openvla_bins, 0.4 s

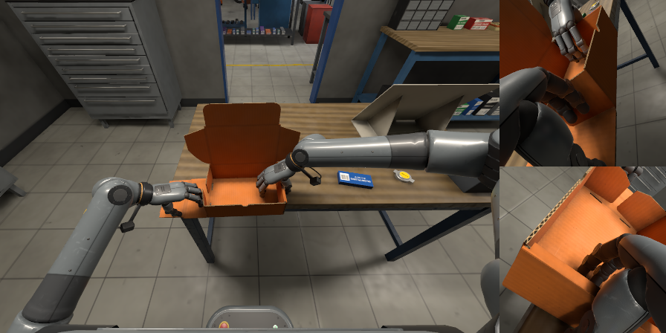R 90 91 680, 8 65 76, -100 5 5, 66, tips 17 5 124, 28 91 124, 6 85 125, -16 88 121. L -200 135 621, 22 57 79, -87 48 -10, 57, tips 17 -10 124, 27 -84 125, 6 -83 125, -16 -84 121. Base. Head 0 49. Camera 1391, 0 -66 -75

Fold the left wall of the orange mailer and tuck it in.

128 128 127 128 128 128 173 128 128 128 128 126 128 128 130 128 128 128 128 156 123 137 119 89 105 155 128 128 128 128 128 128 128 128 128 128 128 128 128 128 128 128 128
